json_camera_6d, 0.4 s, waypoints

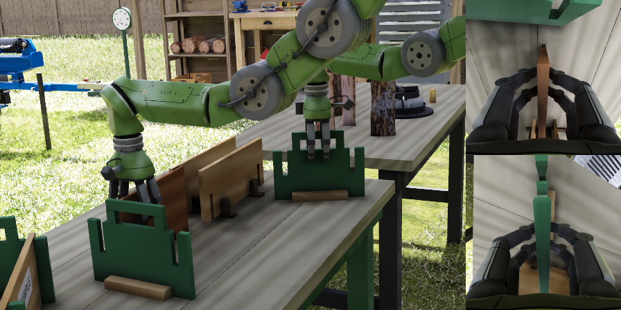R 215 -5 1738, 6 96 26, -4 26 -96, 11, tips 18 -14 147, 18 13 147, -18 13 147, -18 -13 147. L -198 132 1412, 6 96 26, -89 -6 44, 5, tips 18 9 146, 18 -11 147, -18 -11 147, -18 10 146. Base. Camera 583, -6 -96 -26
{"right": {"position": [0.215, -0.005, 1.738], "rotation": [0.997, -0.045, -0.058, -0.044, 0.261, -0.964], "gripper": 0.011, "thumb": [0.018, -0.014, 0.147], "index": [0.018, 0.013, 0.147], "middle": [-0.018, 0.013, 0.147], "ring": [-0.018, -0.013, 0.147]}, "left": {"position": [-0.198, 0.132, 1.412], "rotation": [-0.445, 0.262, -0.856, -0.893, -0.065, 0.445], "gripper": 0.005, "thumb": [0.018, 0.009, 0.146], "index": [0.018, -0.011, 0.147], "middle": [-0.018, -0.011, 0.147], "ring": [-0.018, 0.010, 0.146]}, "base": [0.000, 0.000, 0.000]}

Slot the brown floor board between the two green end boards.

{"right": {"position": [0.217, -0.015, 1.738], "rotation": [0.996, -0.043, -0.075, -0.061, 0.261, -0.963], "gripper": 0.000, "thumb": [0.018, 0.019, 0.127], "index": [0.018, -0.029, 0.117], "middle": [-0.018, -0.029, 0.117], "ring": [-0.018, 0.029, 0.117]}, "left": {"position": [-0.200, 0.121, 1.409], "rotation": [-0.445, 0.262, -0.856, -0.893, -0.065, 0.444], "gripper": 0.000, "thumb": [0.018, -0.022, 0.126], "index": [0.018, 0.032, 0.116], "middle": [-0.018, 0.031, 0.116], "ring": [-0.018, -0.031, 0.116]}, "base": [0.000, 0.000, 0.000]}
